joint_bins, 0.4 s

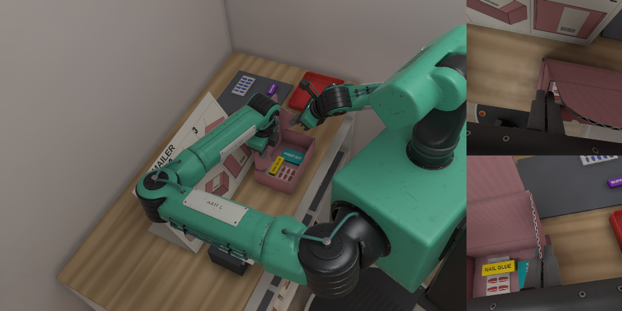R joints 31 45 -52 124 24 -71 45, 559 -168 136, 65 22 -73, 32 -95 0, 1. L joints 84 21 -96 106 -103 85 105, 518 13 171, 9 3 -100, 32 -95 0, 1. Torso joints 687. Base. Camera -123 524 1232, 52 -33 -79, -67 -73 -14

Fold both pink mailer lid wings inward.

113 127 130 133 97 137 145 0 129 123 122 137 110 133 158 1 128 128 128 128
